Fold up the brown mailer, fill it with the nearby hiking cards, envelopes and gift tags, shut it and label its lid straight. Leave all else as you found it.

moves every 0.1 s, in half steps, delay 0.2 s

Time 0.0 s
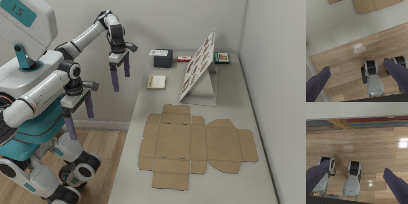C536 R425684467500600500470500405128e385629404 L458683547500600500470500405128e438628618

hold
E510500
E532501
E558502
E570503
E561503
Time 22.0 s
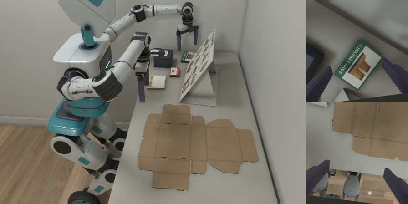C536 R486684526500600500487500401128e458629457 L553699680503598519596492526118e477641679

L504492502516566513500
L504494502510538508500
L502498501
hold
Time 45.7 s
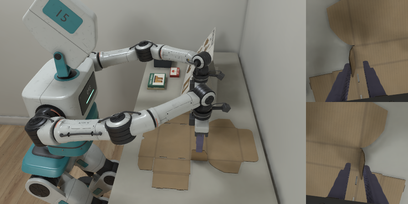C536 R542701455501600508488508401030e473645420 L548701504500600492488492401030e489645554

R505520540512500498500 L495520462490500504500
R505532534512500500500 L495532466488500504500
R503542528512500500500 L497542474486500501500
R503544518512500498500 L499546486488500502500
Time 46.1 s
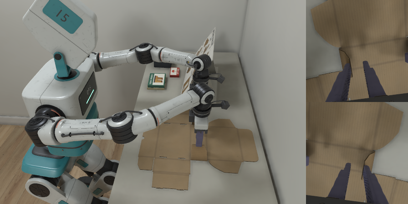C536 R543705464502599517488517402030e473648422 L546704494498599483488483402030e490648552

R502540508512500498500 L498540490490500502500
R500534502508500498500 L500534496492500502500
R500528500506500498500 L500528500
R500514500 L500516502498500500500
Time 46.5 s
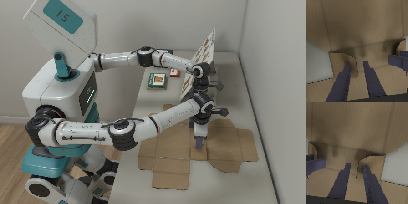C536 R543713466503597524488524404030e473653418 L546713492497597476488476404030e491654556

R500502498500500500500 L500502502
R498482490494500502500 L502482510504500500500
R497468478488500502500 L503466520510500498500
R495464462484500501500 L505464538516500497500e498464494
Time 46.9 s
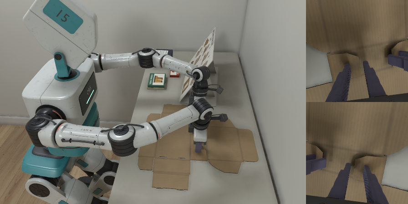C536 R543714466503597524488524404030e473654417 L546714493497597476488476404030e491654557

R496472450484500501500 L506472550518500499500
R495484464490500502500 L505484536
L502496512
R500500500
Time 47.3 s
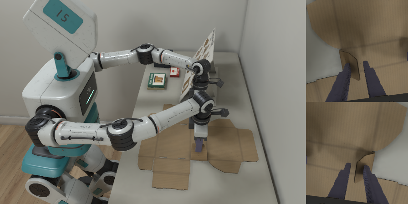C536 R542708457502599514488514402030e472649417 L547708501498599486488486402030e490648557

hold
hold
hold
hold
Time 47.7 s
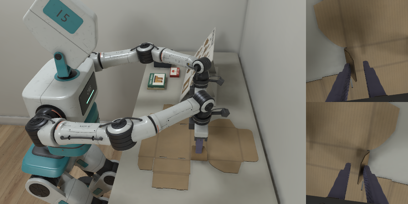C536 R542708457502599514488514402030e472649417 L547708501498599486488486402030e490648557

R500502502
hold
hold
hold
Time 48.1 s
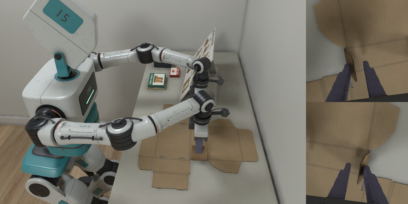C536 R542708457502599514488514402030e472649417 L547708501498599486488486402030e490648557

R497512482488500496500 L501512520510500492500
R495526466478500489500 L505524538519500485500
R497536470481500485500e489492468 L505536532517498481500
R501540486484502487500e491498480 L503542516513498482500
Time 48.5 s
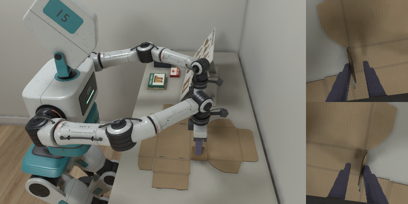C536 R541712453507600504488505401030e472649414 L548711506506600494488495401030e490648561

R500526494490502492500 L500528506506500490500
L500510500
hold
R500500500502500500470 L500500500500500500470
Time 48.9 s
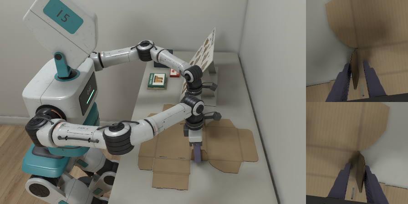C536 R541716452512599498488500401030e470648411 L548716507512599499488500401030e490648564

hold
hold
hold
hold
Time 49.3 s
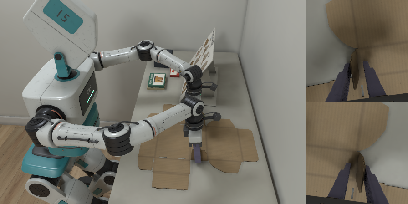C536 R541716452512599499488500401016e470648411 L548716507512599499488500401005e490648564

hold
L498500498
R492500496 L492500494
R484500491 L486500490
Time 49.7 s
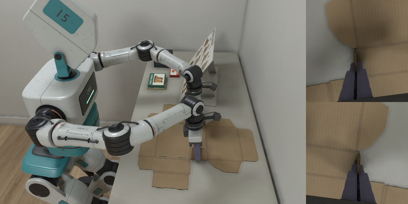C536 R541716452512599499488500401002e470648411 L548716507512599499488500401002e490648564

R482500489 L482500487
R484500489500500500530 L484500487500500500530
R490500494 L490500492
hold
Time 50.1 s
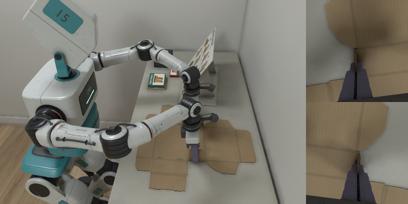C536 R538716449513599499488500401002e468648406 L545716505512599499488500401002e490648564

hold
hold
hold
hold
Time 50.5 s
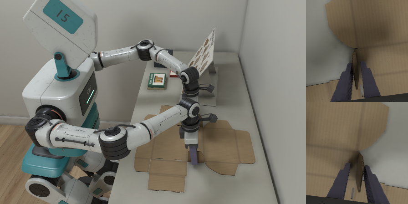C536 R537716449513599499488500401032e468648406 L544716505512599499488500401032e490648564

hold
hold
hold
L500500502
hold
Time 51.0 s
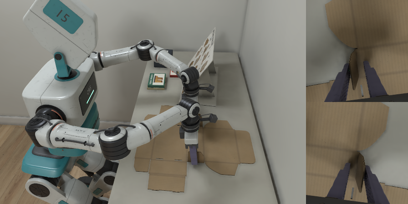C536 R537716449512599499488500401032e468648406 L544716505512599499488500401032e490648564

hold
hold
R470492501504500508500 L470492505498500508500
R438486504505500516528 L438484512497500516528
R412482501507500516500 L415482521497500518500
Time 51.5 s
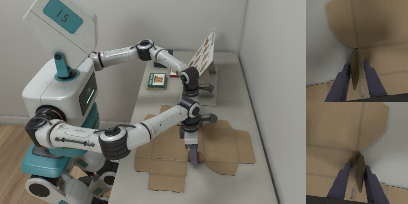C536 R537716449512599499488500401032e468648405 L544716505512599499488500401032e489648566

R398486496507500514500 L403488529495500516500
R390492488506500508500 L397492538
R387496484e443492428 L394496544498500504500e471490585
R385498482504500502500e436492430 L394498546498500504500e465488581
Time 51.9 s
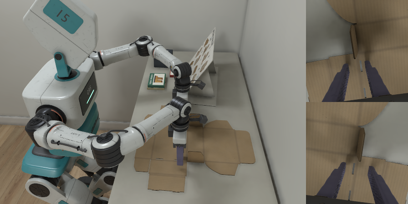C536 R514713448501600504488504401060e460646392 L522713511501600495488496401060e486646581

R387500482 L396498546498500504500
R399500482502500502500 L406500541498500502500
R418498487502500502500 L425500533
R454500492 L455500520
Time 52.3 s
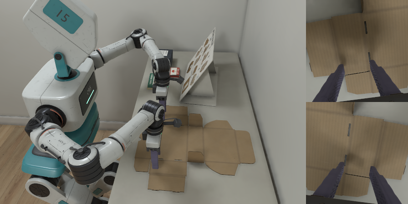C536 R490712445502600506488506401060e446646378 L500712521500600493488493401060e478645597

R484502497
hold
R500500500
hold
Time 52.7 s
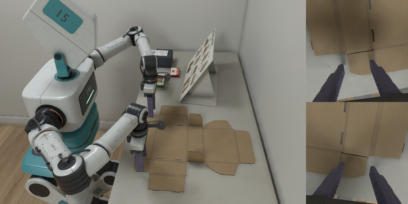C536 R484712444501600507488507401060e443646376 L494712523500600493488493401060e476645601

hold
hold
R502500498
hold
hold
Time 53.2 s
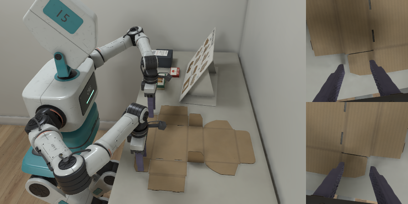C536 R484712443501600507488507401060e443646376 L494712523499600493488493401060e476645601

hold
R500516504 L500518498
R502532506 L500534498
R502534504 L500534498
R500524504 L500524496
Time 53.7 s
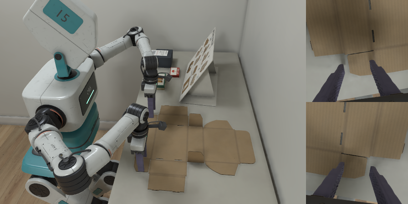C536 R484715444501600507488507401060e444648376 L494715523499600493488493401060e477647600

R500514508 L498514490
R502504512 L498504488
R503502518 L499502484
R503502518 L499502482
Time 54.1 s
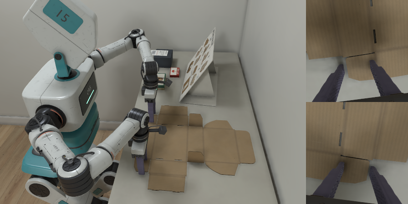C536 R485719445501600506487506401061e445649377 L494719522500600494488494401061e478648599

hold
R502500512 L498500488
R502496512 L498496488e498494502
R502492512 L498492488e498492502
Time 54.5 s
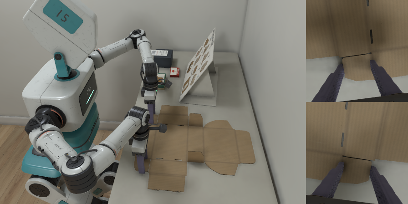C536 R485719446500600505487505401062e447649378 L494719521500600496488496401062e479647597

R502488512 L498488488
R502486512 L498486488
R501482514 L499482486
R501478514 L499478486
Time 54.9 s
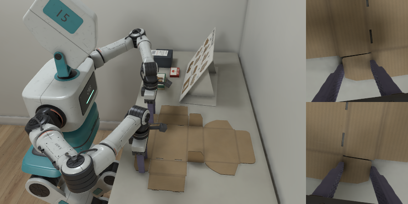C536 R485717446500600504487504401062e447648378 L494717521500600496488496401062e479646597

R501474516 L499474484
R503474518e500484504 L499472482
R503472520 L499472480
R503472524506498498493 L497474478494500502493
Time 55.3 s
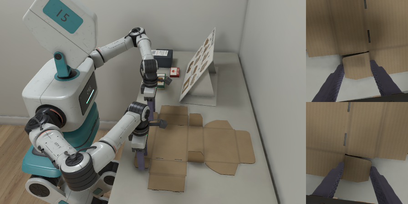C536 R485713447500600505487505401062e447645379 L494713520500600496488496401062e479644596

R503474526 L497474474
R505476528504500498484 L497476470496500500484
R505480532504500500500 L497478470
R505488534504498500490 L495488464494502502488
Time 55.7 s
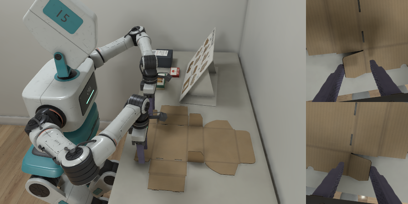C536 R485706450501600505488505401049e449642382 L493707517499600495488495401059e479641593

R505490536506500500500 L495492464492500502500e505490484
R505496538508500500492 L495498462492500502492
R505500538510500498500 L495502462490500502500
R505506540512500498500 L495506460488500502500
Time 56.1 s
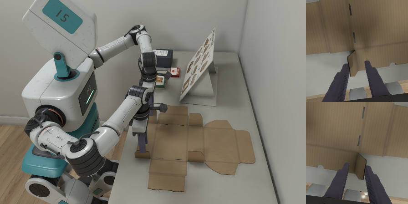C536 R486702457501600506487506401030e452639386 L493702510500600493488493401030e481638588

R505512540512500500500 L495512460488500502500
R505520540512500500500 L495520460490500502500
R503532534512500498500 L497530466488500502500
R503542526512500498500e502522494 L497540474486500501500
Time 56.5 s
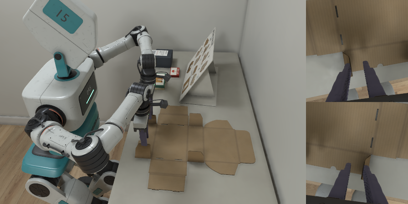C536 R487703467502599515488515402029e455641388 L491703500498599485488485402029e483639585

R503544516512500498500e496524488 L499544484488500502500
R500540508512500498500e493526484 L498540492490500502500
R500534502 L500534496492500502500
R500526502506500500500 L500526500494500500500
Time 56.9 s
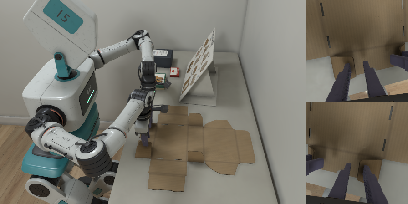C536 R488711471503597522488522403030e455646386 L491711497497597478488478403030e484646587

R500514500 L500516500
R500502498 L500502502500500500500
R498484490494500500500 L502484510506500500500
R499468480488500502500 L503468520512500498500
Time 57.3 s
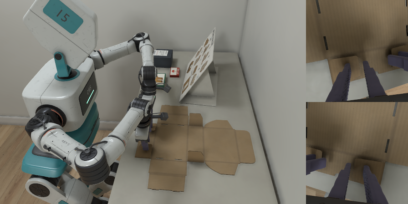C536 R488715471503597526488526404029e454649385 L491715496497597474488474404030e484648588

R495464462484500501500 L505464538514500499500
R494472450484498501500 L506472550516500499500
R495484464490500502500 L505484536
hold
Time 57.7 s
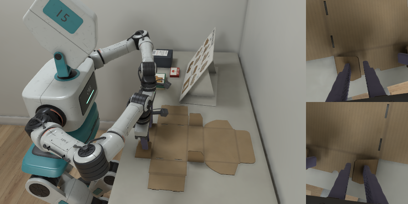C536 R487709464502599517488517402030e453644385 L492709503498598483488483402030e482643589

L500500500502500500500
L500500500
hold
R500496498 L502502502500500498500
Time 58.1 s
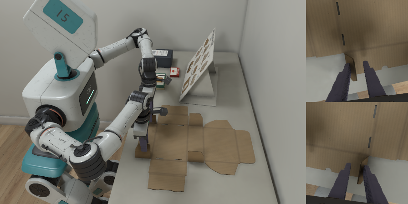C536 R487708461502599514488514402030e452643384 L492708506498599486488486402030e482643589

R500474490496510498500 L503506514504500492500e494488506
R501452482494524494530 L505512528511500482500
R503454484496540494500 L507522530511500470500
R506470490500554494500e482472493 L507532524509498464500
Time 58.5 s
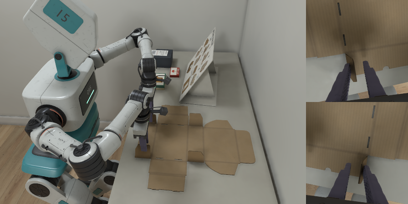C536 R487704460504599512482513402030e451640384 L493709508502599489488489401030e481641590

R510478492504564494500e482474495 L508534512507498462500
R512478492506568492500e482478493 L506528504505498466470
R514482493508568492500e486482497 L504516500501500480500
R516484493508568494500e490480502
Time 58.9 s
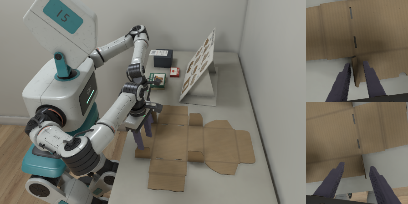C536 R488697457513599510444516418060e447635383 L494715512529596496487499401030e481639588

R514486495506570494500 L500500500500500500500
R512488494506570492500
R512490492508568492500 L500500500
R510490492508568494500 L500500500500500502500
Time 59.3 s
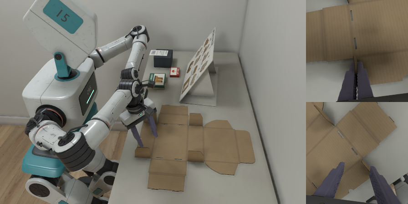C536 R491693456523597505412523458060e446631384 L494716512534594496487500401002e481639588

R510492494506560494500 L502498500502500510500
R508492496504550494500 L502496500503500520500
R504496496502528496500 L504494500503498528500
L504494500505498534500
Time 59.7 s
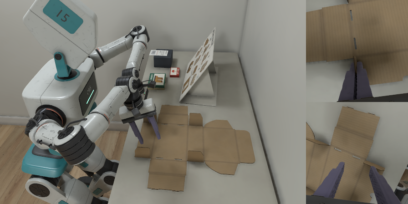C536 R494691455529596498404529504060e446627387 L495716512529596496487500401002e481639588

R500500500500502500500 L504494500507500540500
L504494498506500544500
L506494498504500546500
L508496498504500546500
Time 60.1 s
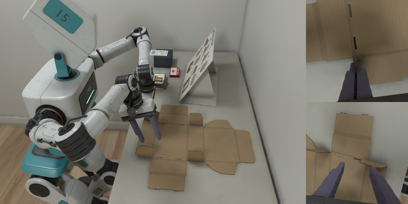C536 R494691454529596496405530512060e446627387 L496714512498600500487500401002e483642585

L508496498506500544500
L508498498508500544500
L508498500507500540500
R502502500 L506500500507500536500
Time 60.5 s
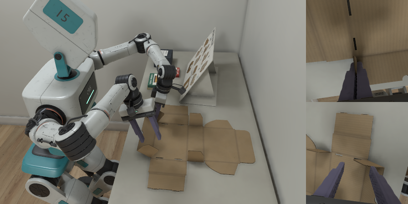C536 R494691454529596496405530512060e446627387 L497713512469595503487499401002e488648576

R510514498e502502500 L506500500505500532500e512518448
R518528497e506508500 L504502498505500526500
R518530497e508512500 L502502498503500514500e503504472
R518526499e510512500
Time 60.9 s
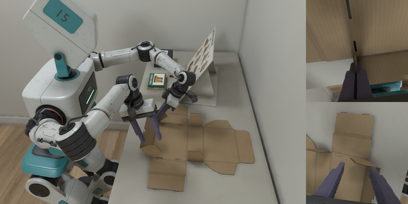C536 R496694454529596496405530512060e447627387 L499712511443582507488500401002e490653565

R514522499e508510500
R512518498
R508514498
R508516498 L500500500500500502530
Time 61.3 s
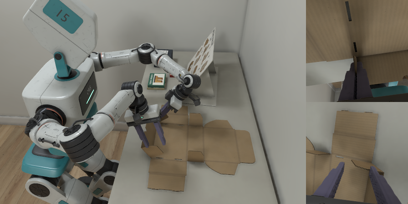C536 R499698454529596496405529512060e449629388 L499712511442581507488500401002e490652564

hold
L502500500498502500500
hold
hold
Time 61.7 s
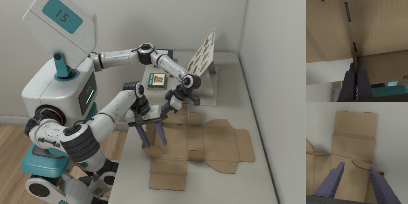C536 R499698454529596496405529512059e449630388 L499712512441581507487500401032e490652564

hold
hold
hold
hold
